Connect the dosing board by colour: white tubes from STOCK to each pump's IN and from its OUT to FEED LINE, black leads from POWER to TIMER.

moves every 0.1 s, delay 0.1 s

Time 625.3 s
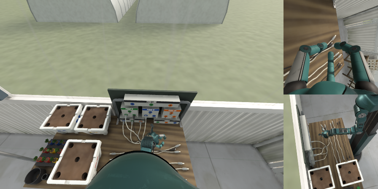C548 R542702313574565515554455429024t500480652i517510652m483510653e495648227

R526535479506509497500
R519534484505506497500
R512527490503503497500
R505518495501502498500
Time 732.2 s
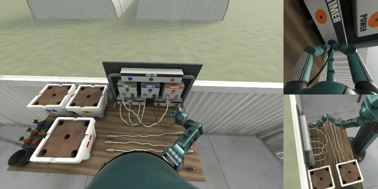C548 R575671369508522597578437508006t500490651i510506652m490506652e534636273

R501498512
R501498513
R501497515
R501497517
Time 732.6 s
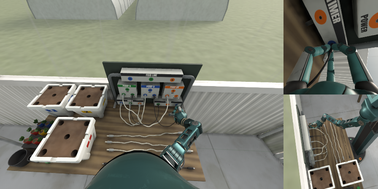C548 R575671371508523597578438508005t500490651i510506651m490506651e534636275

R502497517
R502497517
R501497517
hold
R502497517
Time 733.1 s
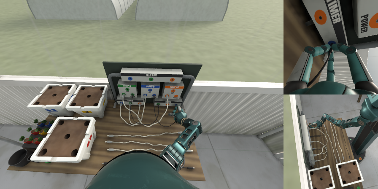C548 R575671371508523597578438508005t500490651i510506651m490506651e534636275

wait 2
R501497514
R501498511
R501498508
R501498505
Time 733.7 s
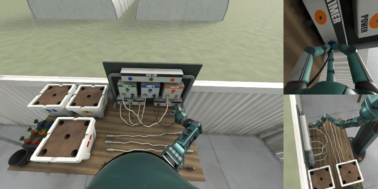C548 R575671370508523597578438508005t500490651i510506651m490506651e534636274

R500498502
R500499499
R500499499
R500499499t500535471i457475453m541476454
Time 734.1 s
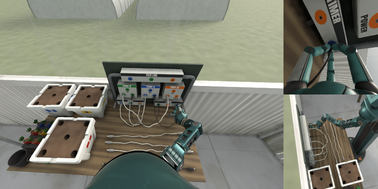C548 R575671369508522597578437508005t500490651i510506651m490506651e534636272

Rt500531477i461478462m537479463
hold
Rt500534473i458476455m540477457
Rt500537469i456474449m543475450
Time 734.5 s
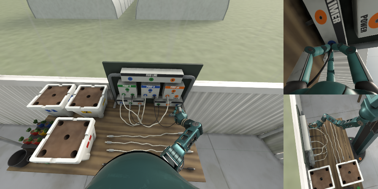C548 R575671369508522597577437508006t500490651i510506652m490506651e534636272

R500499499t500530478i463478464m536479465
Rt500511494i485491491m514492491
Rt500499500i500500501m500500501
Rt500499500i501501500m499500500
Rt500499500m499501500
Rt500499499i501501499m499501499
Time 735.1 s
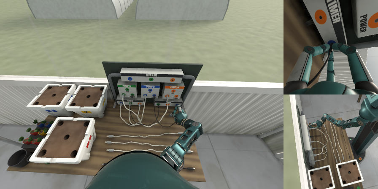C548 R575671368508522597577437508011t500487652i512507653m488507653e534636272

Rt500495499i504503499m496503499
Rt500493500i506503500m494503500
Rm495503500
Rt500497501i503501501m498501501
R500500499
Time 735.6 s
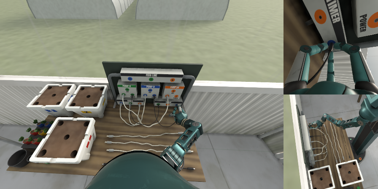C548 R575671369508522597577437508023t500481652i517510652m483510652e534636272

R499496494499500500500
R498491488497500500500
R495482483496501500500
R492474480495501499500
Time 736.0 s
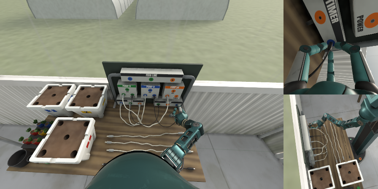C548 R574669366508524597577437509024t500480652i518510653m483510653e532638270

R487469478496500498500
R483467477499500497500
R479466477503499496500
R476467477506497496500
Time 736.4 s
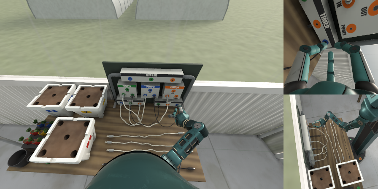C548 R569656356510529595576436512024t500480652i518510653m483510653e526642264

R478472480508497496500
R483479485508497496500
R490489492
R497497498
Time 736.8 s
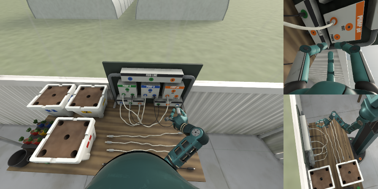C548 R560644348508519598571430508024t500480652i518510653m483510653e518646257

hold
hold
hold
R500497500e500497500
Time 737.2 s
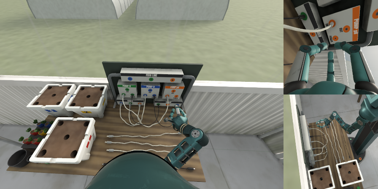C548 R559643347508518598571430507024t500480652i518510653m483510653e518646257

R500491500e500492500
R500485500e499485499
R500481500e499480499
R500477500e500478500
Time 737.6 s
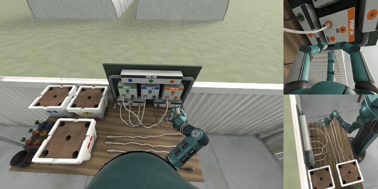C548 R559642347508518598571430507024t500480652i518510653m483510653e518647257

R500474500e501479501
R500476500e501480500
R500479500e500480500
R500480500e499480499
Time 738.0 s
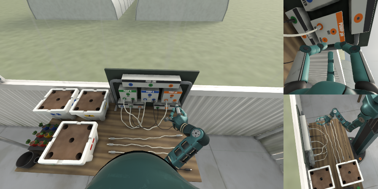C548 R559641347508518598571430507024t500480652i518510653m483510653e518647257

R500479500e499480499
R500479500e499480499
R500480500e499480499
R500480500e499480499
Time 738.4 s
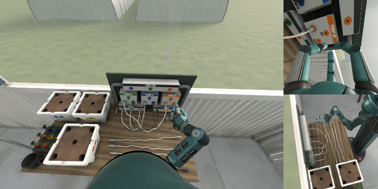C548 R559641347508518598571430507024t500480652i518510653m483510653e518647257

R500480500e499480499
R500479500e499480499
R500479500e499480499
R500480500e499480499
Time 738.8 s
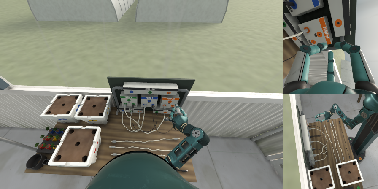C548 R559641347508518598571430507024t500480652i518510653m483510653e518647257

R500480500e499480500
R500481500e499480499
R500486500e497480498
R500492500e497487498
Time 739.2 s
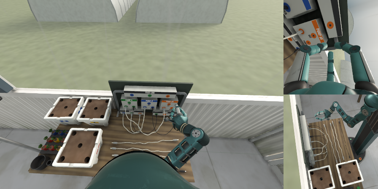C548 R559641347508518598571430507024t500480652i518510653m483510653e518646257

hold
hold
R490504498500497500500
R479510495499494500500
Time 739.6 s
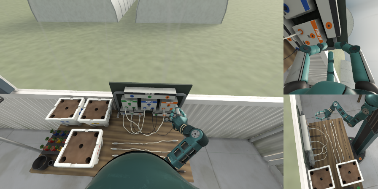C548 R559643347507518598571430508024t500480652i518510653m483510653e518646257

R467517492497491499500
R458521490496488499500
R455523489496487500500
R456524488495487500500
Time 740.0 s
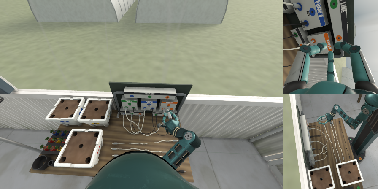C548 R543651343493522597568430521024t500480652i518510653m483510653e511648253

R456525488495486500500
R456524489495486500500
R457524489495486499500
R457525488494486499500
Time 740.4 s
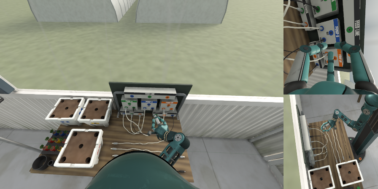C548 R523663338473529592561432540024t500480652i518510653m483510653e504649248

R456525487494485500500
R456525488494485500500
R458526488494485499500
R458526488493485498500
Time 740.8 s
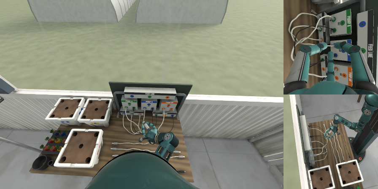C548 R503674332454537581550436558024t500480652i518510653m483510653e499649244

R458526488493484498500
R459527488493484498500
R459529488493484498500
R460529488492484498500
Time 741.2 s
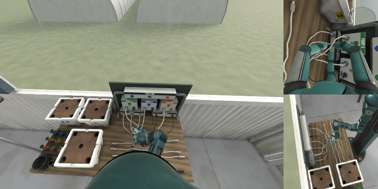C548 R484687326438547563532441574024t500480652i518510653m483510653e498649242

R462529488492483497500
R464530489493483497500
R466531490493484496500
R468532490492484496500
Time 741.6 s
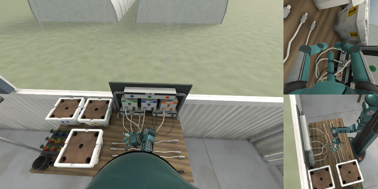C548 R468699321428554543512448585024t500480652i518510653m483510653e499649246

R472533491493485496500
R477534492493485496500
R484531495494488496500
R491525498496492497500
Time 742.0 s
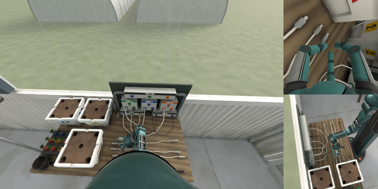C548 R455716316424563517486459590024t500480652i518510653m483510653e498648258

R497517499498495498500
R499509499499497499500
R500504499
hold
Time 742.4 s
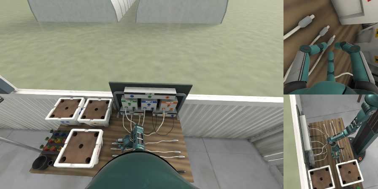C548 R453722315425565510479462590024t500480652i518510653m483510653e497646267

hold
hold
hold
R493502501500500501500
R486504502500500503500
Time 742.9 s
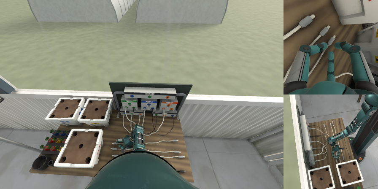C548 R453722315425565510479462590024t500480652i518510653m483510653e497646267

R484504503500500504500
R485504504500499504500
R490508502i499500500
R495511501
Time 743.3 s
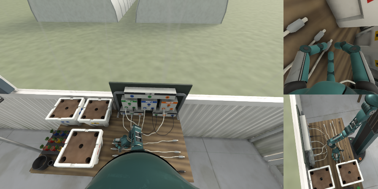C548 R446725316421561509480461590024t500480652i518510653m483510653e495644273

R498510500
R500507500
R501504500
R501504499
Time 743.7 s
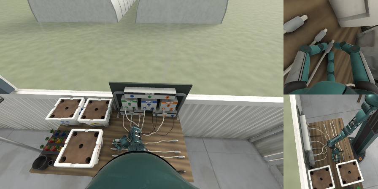C548 R445728317421560509480460590022t500481651i517510653m484509652e494642279

hold
Rt500497502m498501501
hold
Rt500515498m515491495
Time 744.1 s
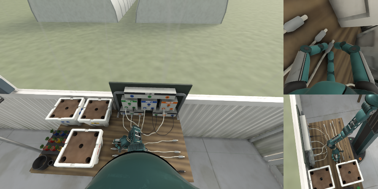C548 R445728317421560509480460590021t500482651i517510653m484509652e494642279

Rt500524494m520489491
Rt500523495
Rt500527489
Rt500528486
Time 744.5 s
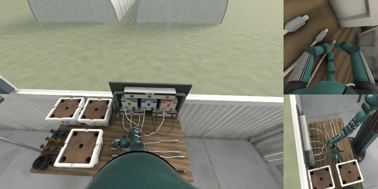C548 R445728316421560509480460590015t500488655i517510653m486508653e494642279

hold
R499504501500501499500m519489489
hold
hold
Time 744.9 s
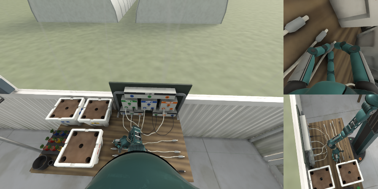C548 R445728316421560510480460589015t500490655i517510653m485508653e494642279

hold
R499500502
R499494502
R500485501499501500500
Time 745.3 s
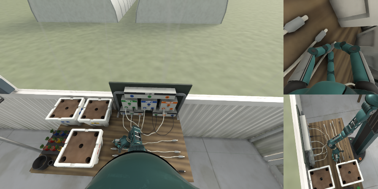C548 R445727317421560510481460590015t500492654i517510653m484509654e494642278

R500476500500501501500t500518489m524486487
R502469499500503502500t500514491m527485485
R503464500500505503500t500513492m528485485
R506461502501508503500m528485484
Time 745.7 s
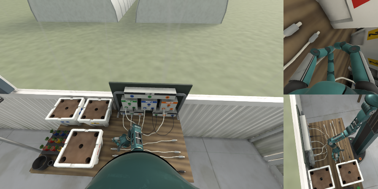C548 R446716317421560513484460590013t500500651i517510653m479512656e496646268

R510460506501511503500m529485484
R515461510500514503500t499515491m529486484
R520465512500516503500
R523470514500517502500
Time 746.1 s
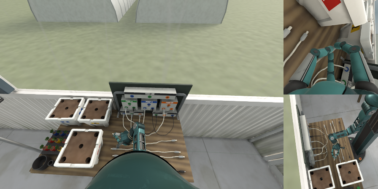C548 R451699320422557527502459591013t500501651i517510653m480512655e498648256

R525474516500518501500
R527478517500518501500
R528480518499518500500
R529481519499518499500
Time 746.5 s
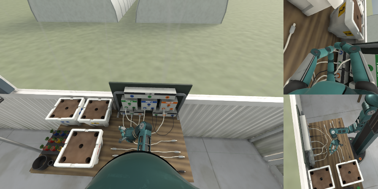C548 R463688328432556547527460587013t500501651i517510653m479512656e499649251

R531482520500517499500
R532483520500517500500
R532483520499518500500
R532483519499518499500
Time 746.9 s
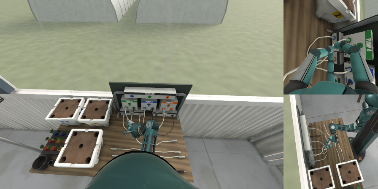C548 R477680337447557562549460578013t500501651i517510653m479512656e500649251

R532484519500517499500
R531485519500517499500
R531486519499518499500
R531487519498518499500
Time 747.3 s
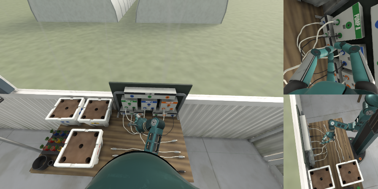C548 R492673346466559573567460563013t500501651i517510653m479512656e502649254

R531489519498517499500
R531490520499517499500
R530493522499517499500
R525499525499515499500
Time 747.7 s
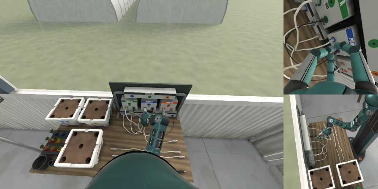C548 R506668355487561578581461544013t500501651i517510653m479512656e505648259

R520503525499512499500
R511506520499507500500
R505506513500503500500
R502504506
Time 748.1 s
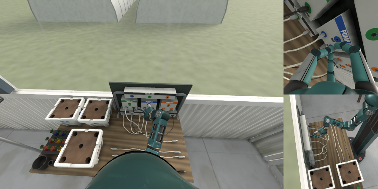C548 R514670364499562578587461532013t500501651i517510653m479512656e507646265

R500502501
R500500500500500500500
hold
hold
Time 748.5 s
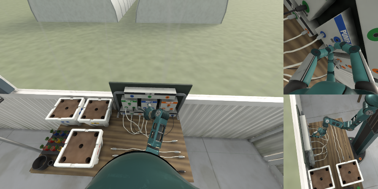C548 R514670365500562578587461531013t500501651i517510653m479512656e507646266

hold
hold
Rt500515490i506504500
Rt500517490i516509500
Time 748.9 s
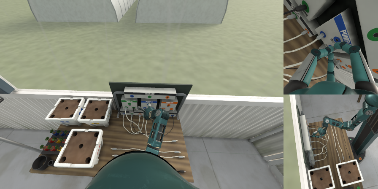C548 R514670365500562578587461531014t500501651i517510653m479512656e507646266

hold
Rt500516490
hold
hold
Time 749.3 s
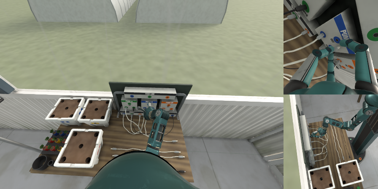C548 R514670365500562578587461531026t500503652i532519653m479512656e507646266

hold
hold
hold
Ri484491500
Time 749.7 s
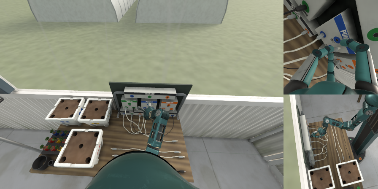C548 R514670365500562578587461531027t500502652i533519653m479512656e507646266

hold
hold
hold
hold
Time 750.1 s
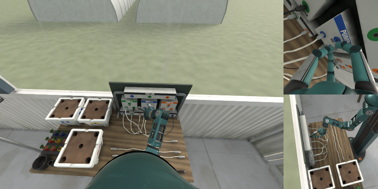C548 R514670365500562578587461531015t500502652i519511653m479512656e507646266

hold
hold
hold
hold
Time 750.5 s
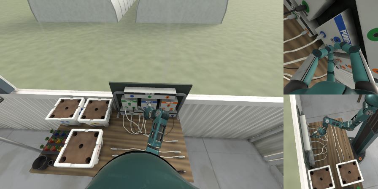C548 R514670365500562578587461531015t500503652i517510653m479512656e507646266

R500499500498495500500
R500499500497490500500
R500499501496488500500
R499500501496487501500
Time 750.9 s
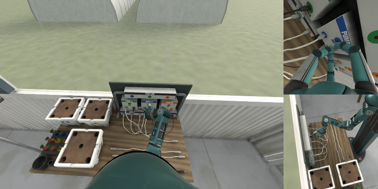C548 R514670365492564576583462541015t500503652i517510653m479512656e509645269

R500500501496487501500
R500499500496488500500
R499499500496489500500
R499500501497492500500
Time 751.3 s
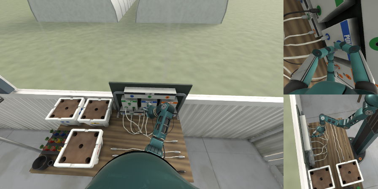C548 R513670365478569569574465558015t500503652i517510653m479512656e513641276

R500501502499496500500
R500501501500498500500
hold
hold
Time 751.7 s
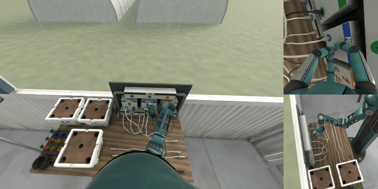C548 R513671366473570567570467563015t500503652i517510653m479512656e515640280

R499499494500504500500
R498497487500509500500
R495492479502512500500
R491488473504512500500
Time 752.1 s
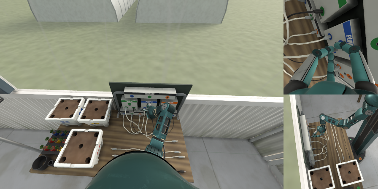C548 R513670362479570569575466556015t500503652i517510653m479512656e513642276

R480491472507503500500
R469498474508492499500
R465506478507486498500
R466511482506484498500
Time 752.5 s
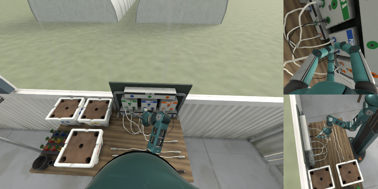C548 R503667351480562575575460553015t500503652i517510653m479512656e506647261

R467514483504482498500
R468516483503482498500
R468516483503482498500
R468516483503482497500
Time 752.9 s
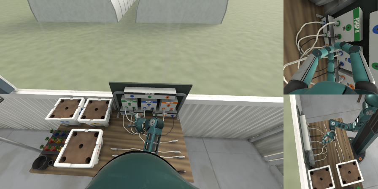C548 R487673342462559572557454568015t500503652i517510653m479512656e502649253

R469516483503482497500
R470517484502482497500
R472517485501482498500
R474517484501482498500
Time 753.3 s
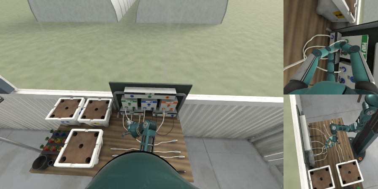C548 R473680335446558561534449579015t500503652i517510653m479512656e500649249

R477517485502483497500
R479517486502483497500
R480517486501482497500
R481518487500482497500
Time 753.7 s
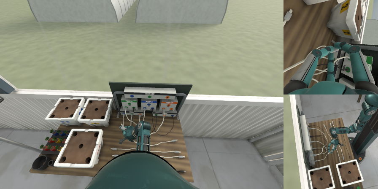C548 R463688328434559547510445583015t500503652i517510653m479512656e499649250

R483521489499482496500
R485523490498483496500
R488526491496483496500
R490529493494484496500
